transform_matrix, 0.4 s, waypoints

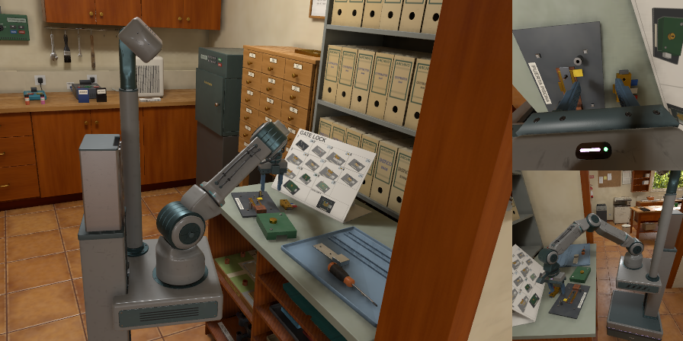R 469 461 69, 0 1 -100, 100 1 0, 61. Base. Camera -33 -1119 750, 25 91 -35, 97 -24 7
matrix: -0.014 1.000 0.002 0.469 1.000 0.014 0.007 0.461 0.007 0.002 -1.000 0.069; gripper: 0.061
base: 0.000 0.000 0.000

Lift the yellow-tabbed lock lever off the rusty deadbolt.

matrix: -0.014 1.000 0.000 0.413 1.000 0.014 0.007 0.471 0.007 0.000 -1.000 0.069
